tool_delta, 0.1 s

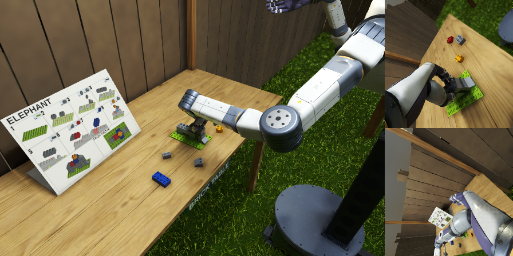R 373 253 1211, -79 -7 -61, -58 41 70, 96, tips 15 -12 123, 21 106 124, 4 106 125, -13 107 122, -28 104 102. L 24 663 846, -22 96 16, -56 1 -83, 25, tips 15 -25 124, 23 -65 126, 6 -66 125, -10 -43 56, -22 -42 51. Base. Camera 735, 0 62 79, 100 0 0

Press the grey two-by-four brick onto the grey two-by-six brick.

L500499501499500498485t504466487i498518494m499516493r500501500l500500500
